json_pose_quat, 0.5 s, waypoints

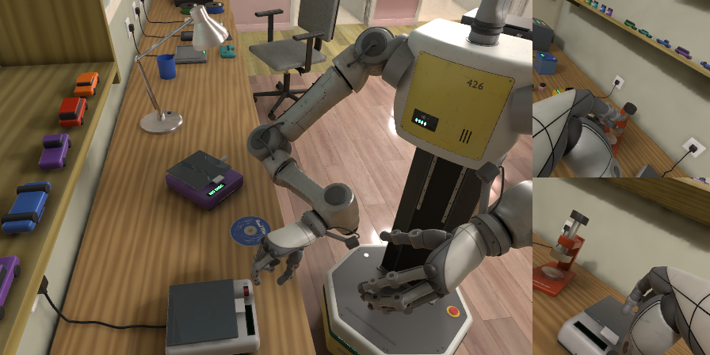R 649 -89 876, 48 -5 -88, 82 -34 47, 32, tips 13 15 128, 17 79 127, 7 47 80, -11 44 71. L 626 123 1114, 29 -83 -47, -94 -34 4, 104, tips 9 10 133, 25 -112 135, 7 -113 135, -11 -113 131. Camera 1035 274 1600, -56 -54 -63, -70 71 1
{"right": {"position": [0.649, -0.089, 0.876], "rotation": [0.161, 0.795, 0.553, 0.191], "gripper": 0.032, "thumb": [0.013, 0.015, 0.128], "index": [0.017, 0.079, 0.127], "middle": [0.007, 0.047, 0.080], "ring": [-0.011, 0.044, 0.071]}, "left": {"position": [0.626, 0.123, 1.114], "rotation": [0.307, 0.709, -0.484, 0.411], "gripper": 0.104, "thumb": [0.009, 0.010, 0.133], "index": [0.025, -0.112, 0.135], "middle": [0.007, -0.113, 0.135], "ring": [-0.011, -0.113, 0.131]}}

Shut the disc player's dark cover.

{"right": {"position": [0.633, -0.076, 0.904], "rotation": [0.158, 0.788, 0.554, 0.216], "gripper": 0.056, "thumb": [0.010, 0.000, 0.134], "index": [0.016, 0.103, 0.135]}, "left": {"position": [0.627, 0.123, 1.114], "rotation": [0.307, 0.710, -0.484, 0.410]}}
